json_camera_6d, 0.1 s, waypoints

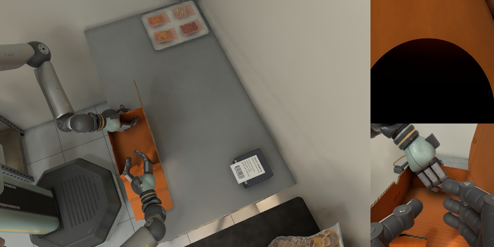R -197 135 1105, -40 -81 44, 88 -47 -6, 24, tips 0 -21 144, 23 21 146, 0 21 146, -23 20 146. L -230 -22 1229, 65 -9 76, -31 -94 15, 12, tips 0 24 144, 23 -9 147, 0 -6 147, -23 -7 147. Base. Camera 1929, 0 -37 -93
{"right": {"position": [-0.197, 0.135, 1.105], "rotation": [-0.251, -0.362, -0.898, 0.883, -0.466, -0.059], "gripper": 0.024, "thumb": [0.000, -0.021, 0.144], "index": [0.023, 0.021, 0.146], "middle": [0.000, 0.021, 0.146], "ring": [-0.023, 0.020, 0.146]}, "left": {"position": [-0.230, -0.022, 1.229], "rotation": [-0.698, 0.328, 0.637, -0.307, -0.940, 0.148], "gripper": 0.012, "thumb": [0.000, 0.024, 0.144], "index": [0.023, -0.009, 0.147], "middle": [0.000, -0.006, 0.147], "ring": [-0.023, -0.007, 0.147]}, "base": [0.000, 0.000, 0.000]}

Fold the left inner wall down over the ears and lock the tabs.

{"right": {"position": [-0.198, 0.136, 1.109], "rotation": [-0.252, -0.354, -0.901, 0.885, -0.462, -0.066], "gripper": 0.025, "thumb": [0.000, -0.022, 0.144], "index": [0.023, 0.020, 0.146], "middle": [0.000, 0.021, 0.146], "ring": [-0.023, 0.021, 0.146]}, "left": {"position": [-0.230, -0.023, 1.229], "rotation": [-0.693, 0.340, 0.635, -0.310, -0.937, 0.163], "gripper": 0.000, "thumb": [0.000, 0.006, 0.138], "index": [0.023, 0.001, 0.142], "middle": [0.000, 0.002, 0.142], "ring": [-0.023, 0.001, 0.143]}, "base": [0.000, 0.000, 0.000]}
